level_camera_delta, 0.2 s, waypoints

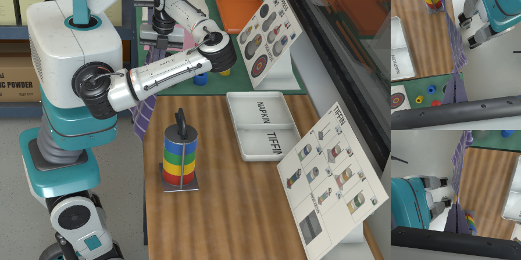R -61 950 1509, -10 99 -1, 99 10 10, 2. L -85 933 1736, 0 100 -1, -99 0 -10, 2. Base. Camera 1222, 4 61 79, 100 -7 0

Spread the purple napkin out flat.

R541533502500500496498 L541534507501499499498 B500500500
